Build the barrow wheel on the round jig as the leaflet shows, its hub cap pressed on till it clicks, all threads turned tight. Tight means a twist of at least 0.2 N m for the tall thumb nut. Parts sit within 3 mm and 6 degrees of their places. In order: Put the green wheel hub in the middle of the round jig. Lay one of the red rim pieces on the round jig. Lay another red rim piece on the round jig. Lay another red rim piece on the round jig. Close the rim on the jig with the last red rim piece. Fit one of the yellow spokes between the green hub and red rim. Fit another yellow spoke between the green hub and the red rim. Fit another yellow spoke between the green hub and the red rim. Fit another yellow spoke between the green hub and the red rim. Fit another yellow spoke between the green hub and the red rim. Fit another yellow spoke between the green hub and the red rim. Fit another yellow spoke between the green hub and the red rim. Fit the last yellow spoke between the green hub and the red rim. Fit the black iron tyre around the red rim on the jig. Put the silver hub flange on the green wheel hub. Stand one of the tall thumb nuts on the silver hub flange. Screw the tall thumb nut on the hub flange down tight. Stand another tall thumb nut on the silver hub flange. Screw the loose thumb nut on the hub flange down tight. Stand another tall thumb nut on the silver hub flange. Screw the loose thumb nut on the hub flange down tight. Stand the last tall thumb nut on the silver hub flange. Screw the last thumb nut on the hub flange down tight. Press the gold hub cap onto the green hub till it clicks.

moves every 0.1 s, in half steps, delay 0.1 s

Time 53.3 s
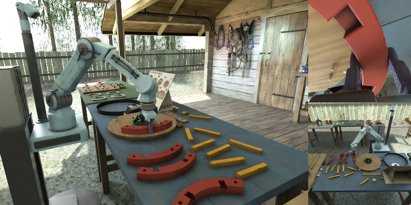C515 R492588458499600500531501405037e425494479

R522490590500480500500
R518504574500482500500
R512514553500488500500
R507518529502494499500
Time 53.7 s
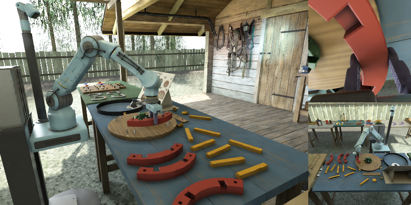C515 R495588475499600500543500410037e427493486

R504514511
R500506500
hold
hold
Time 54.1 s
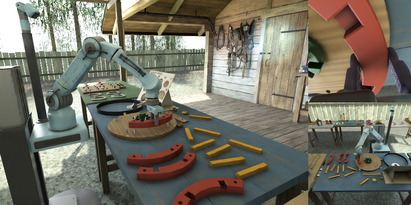C515 R496590476500600501544501410037e428494486

hold
R500500500
R500502500498500501500
R500506500
R501508502498498501500
R500510500
